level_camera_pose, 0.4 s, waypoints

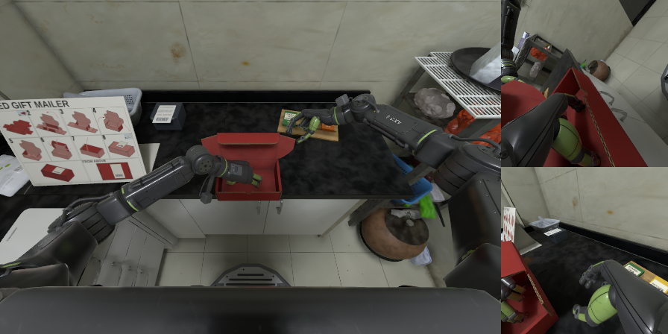R 159 493 486, -59 74 -32, -48 0 88, 39, tips 15 20 125, 24 74 126, 6 73 125, -10 40 66, -22 39 59. L -28 603 346, 3 97 25, -100 3 2, 88, tips 12 4 124, 22 -98 125, 7 -98 125, -10 -41 64, -21 -39 59. Base. Head 0 55. Camera 1413, 0 82 57, 100 0 0
R540623371441574468452500588039t500500500i500500500m500500500r500500500l500500500 L493651336503597525400503502088t500500500i500500500m500500500r500500500l500500500 B500500500 E500500

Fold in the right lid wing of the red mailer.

R533625370441574468452500588039i501500499 L492654336502597524400502502086t503499501i501501500l500500499 B500500499
